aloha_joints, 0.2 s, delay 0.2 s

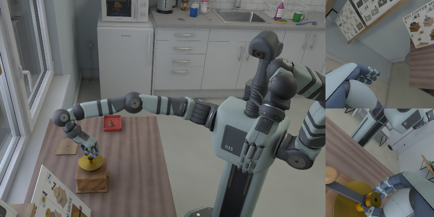R joints 112 49 12 30 -25 -113 -122, 452 -512 168, -1 1 -100, -41 91 2, 20, tips 13 22 104, 20 55 105, 5 54 104, -8 34 53. L joints 170 10 52 74 75 -48 -33, 452 109 505, 0 0 -100, -100 0 0, 81, tips 13 10 103, 18 -89 104, 3 -89 105, -11 -90 102. Torso joints 647. Base. Camera 1088 230 1023, -71 -45 -54, -57 82 7
[2.961, 0.166, 0.902, 1.299, 1.305, -0.837, -0.579, 1.00, 0.013, 0.010, 0.103, 0.018, -0.089, 0.104, 0.003, -0.089, 0.105, -0.011, -0.090, 0.102, 1.963, 0.858, 0.201, 0.532, -0.436, -1.974, -2.136, 0.25, 0.013, 0.022, 0.104, 0.020, 0.055, 0.105, 0.005, 0.054, 0.104, -0.008, 0.034, 0.053, 0.647, 0.000, 0.000, 0.000]

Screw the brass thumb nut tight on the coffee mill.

[2.961, 0.170, 0.902, 1.302, 1.305, -0.834, -0.578, 1.00, 0.013, 0.010, 0.103, 0.018, -0.089, 0.104, 0.003, -0.089, 0.105, -0.011, -0.090, 0.102, 2.462, 0.942, -0.227, 1.047, -0.423, -1.375, -1.629, 0.07, 0.014, 0.036, 0.101, 0.019, 0.047, 0.103, 0.005, 0.049, 0.103, -0.008, 0.034, 0.049, 0.647, 0.000, 0.000, 0.000]
